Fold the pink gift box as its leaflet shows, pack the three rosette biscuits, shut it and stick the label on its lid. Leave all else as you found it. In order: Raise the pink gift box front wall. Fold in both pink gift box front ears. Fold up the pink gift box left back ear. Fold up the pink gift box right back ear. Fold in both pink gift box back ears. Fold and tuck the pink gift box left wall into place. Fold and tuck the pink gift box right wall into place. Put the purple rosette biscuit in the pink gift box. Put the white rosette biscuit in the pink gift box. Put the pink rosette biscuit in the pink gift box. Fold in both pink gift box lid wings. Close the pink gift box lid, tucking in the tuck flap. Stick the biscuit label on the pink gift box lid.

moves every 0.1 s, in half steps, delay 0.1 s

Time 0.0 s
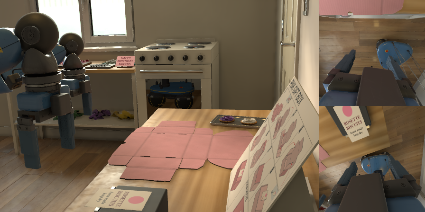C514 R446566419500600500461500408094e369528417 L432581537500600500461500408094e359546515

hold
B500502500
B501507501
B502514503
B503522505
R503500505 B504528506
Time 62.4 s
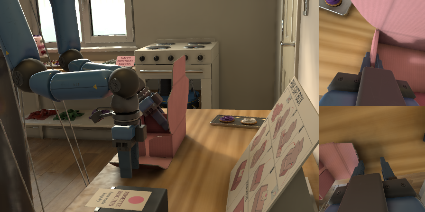C514 R477598475500600499477499403049e407541514 L504601570562577486477501403014e409546631

R512484548
R513492552
R507498533 L502510500
hold
hold
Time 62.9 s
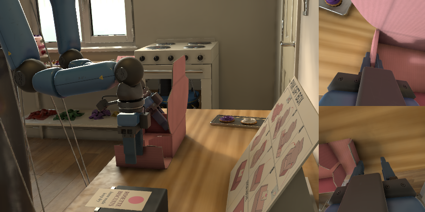C514 R479595484500600500477500403051e407541516 L504601570562577486477501403014e409546631

hold
R507488521504500499500
R514476544508500498500
R515468552512500497500
R516464556514500497500
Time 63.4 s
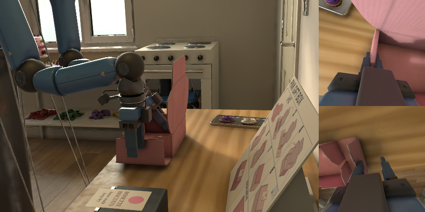C514 R481590492501600505477505403051e407541518 L504601570562577486477501403014e409546631

R516470558514500497500
R517480562514500497500
R518492564514500497500
R518502566514500497500
R518514564516500497500
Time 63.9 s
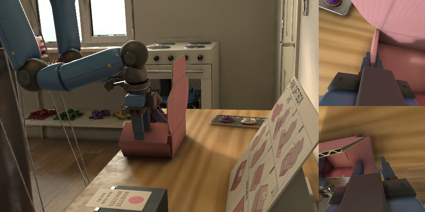C514 R485585509504598518477518404051e407542520 L504601570562577486477501403014e409546631

R516522558513500495495
R515526544504502489500
R512526526494504483500
R510524508487506476500
R507520496482506473500
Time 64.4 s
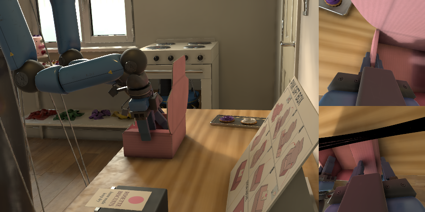C514 R489591519518597518477522405051e401544524 L504601570562577486477501403014e409546631

R507516492478506474500
R509514492476506474500
R508512490476504472500
R506512491478502472495
R506516489478502472500
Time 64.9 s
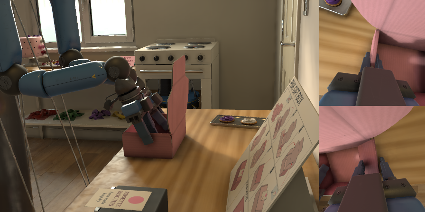C514 R490594518543590498477508403042e386545527 L504601570562577486477501403014e409546630

R504522483476502474495
R506518482474502475500
R507516486477500476495
R502512491485500487500
R501508494493500495495
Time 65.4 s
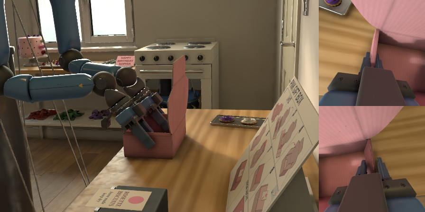C514 R491597516562577481477495403034e376545528 L504601570562577486477501403014e409546630

hold
R501506494498500502495
hold
R500504492498502502495
hold
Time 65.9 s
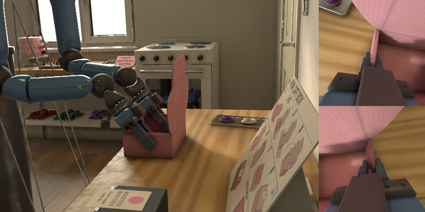C514 R491598516562576482477495403024e376545528 L504601570562577486477501403014e409546630

hold
hold
R501502494496502501495
hold
R503502493496502501505
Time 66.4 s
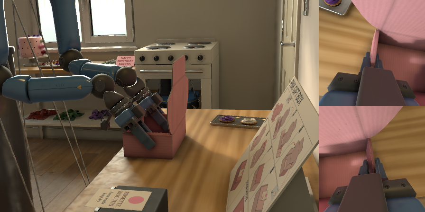C514 R491598516562576482477495403023e376545528 L504601570562577486477501403014e409546630

hold
R501502496498502502505
hold
R501502496496500501505
hold
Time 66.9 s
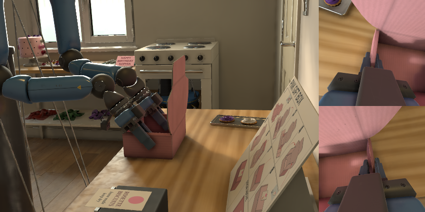C514 R491598515562576482477496403020e376545528 L504601570562577486477501403014e409546630

R501502496496502501505
hold
R502502498496502501505
hold
hold
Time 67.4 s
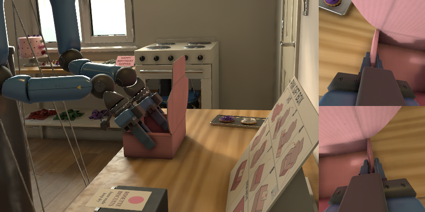C514 R491598515562576482477495403019e376545528 L504601570562577486477501403014e409546630

R502502498496502501505
hold
hold
R502502500498502500505
hold
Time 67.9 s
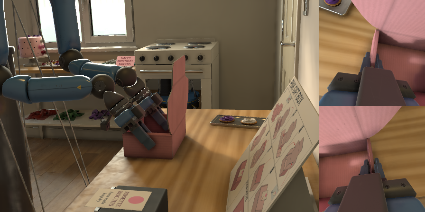C514 R491598515562576482477495403017e376545528 L504601570562577486477501403014e409546630

hold
R504502499496500501505
hold
R502502500
R502502500496502501505
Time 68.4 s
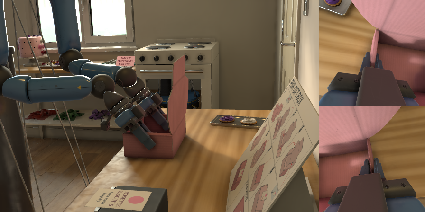C514 R491598515562576482478495403016e376545528 L504601570562577486477501403014e409546630

hold
R502502500498502500505
hold
hold
R502502502496502501505
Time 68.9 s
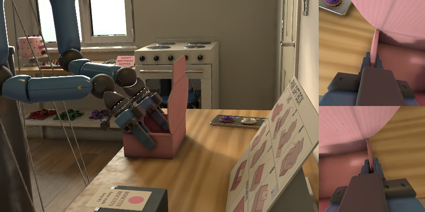C514 R491598515562577482477496403015e376545528 L504601570562577486477501403014e409546630

hold
hold
hold
hold
hold
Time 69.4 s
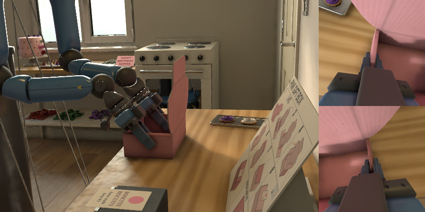C514 R491598515562577482477495403015e376545528 L504601570562577486477501403014e409546630

R502510502
R502518502
R502528502
R500536502
R500538502
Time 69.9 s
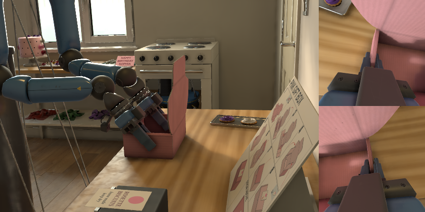C514 R491599515562576482477495403016e376545528 L504601570562577486477501403014e409545630

R500538502
R500536502 L505512503503500497500
R502538502 L504514501
R502542502 L506516501503500497500
R502544502 L506518501505500497500
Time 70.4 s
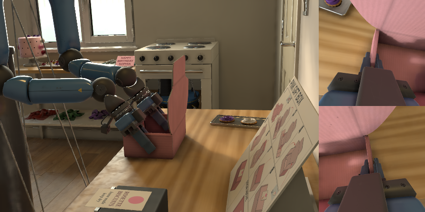C514 R491601515560577482477495403015e378545528 L504601570562577487477502403014e410545630

L508520500507500496500
R504540501497500497510 L510520500507498496510
R505538503497500497507 L510520500506498499509
hold
hold
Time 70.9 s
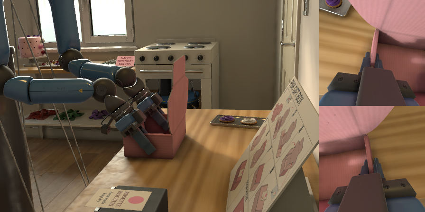C514 R491602515560578482476496403015e378546528 L504602570562577488476504403018e410545629

hold
hold
hold
R504534499494504493500
hold
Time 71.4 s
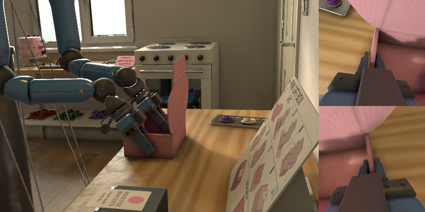C514 R491602515559579484479495402023e378546528 L504602570562578489476505403023e410545629

hold
R505532497496506493505 L510518498
R505516497 L510524498
R505502497 L510530498
R505500497 L510534500
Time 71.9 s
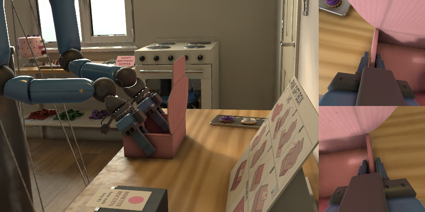C514 R491602515559579483479495402028e378546528 L504602570561578488476505403023e410546629

L511538502
L513538501
L513534501503496493505
L513518501
L513502501
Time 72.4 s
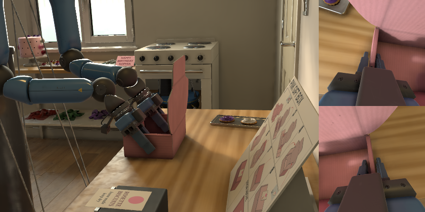C514 R491601515561577481477494403028e377546528 L504602570560579489475505403028e410546629

L512500499
hold
hold
R502506500
L504506501
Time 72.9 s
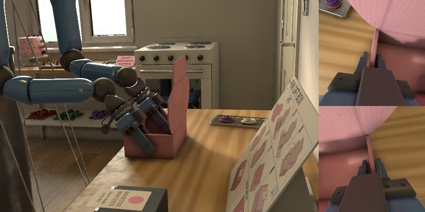C514 R491601515561577481477494403028e377546528 L505602569562578490477506403028e410546629

hold
hold
R473464506502500498505 L475466505498498498505
R444422514506498499509 L448428513494500501514
R433400512511490502500 L452414535495502505500
R434400506514478507512 L472422559498504509518
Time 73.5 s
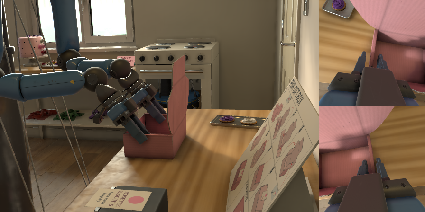C514 R482587517561578486480498402028e366544528 L497589573561578487476503403042e403546636

R446408495517468515500 L505444581501508514500
R459418488518458519504 L535468595504510520510
R466422487521454520500 L550480600507510521500
R466428487519456521500 L552480599506508519506
R478454490511472512500 L557478596506502517500
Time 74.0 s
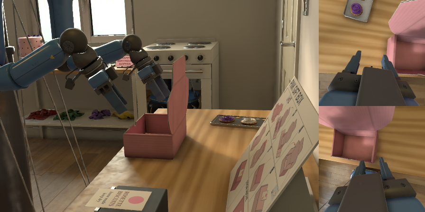C514 R469564514546587521516515402043e374545531 L504579598546587485468500405069e404546633

L565478594503494516500
R498498500502498502500 L574480588503482512500
L583482581504474509500
R500500500 L588484575504472507500
L589484573502470508500
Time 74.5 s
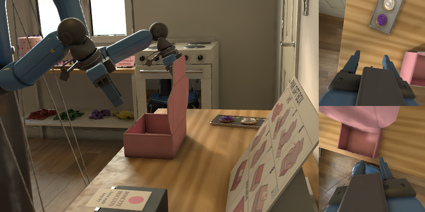C514 R468562514543587525520518404043e377545530 L525574622538592493484499401069e427543631

L589484573502470508500
L580482569503472505500
L548488543503482503500
hold
hold
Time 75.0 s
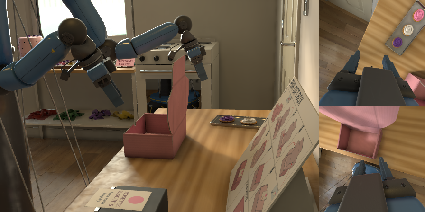C514 R468562514543587525520518404043e377545530 L542571635533594501503500400069e445537633

hold
hold
hold
hold
hold
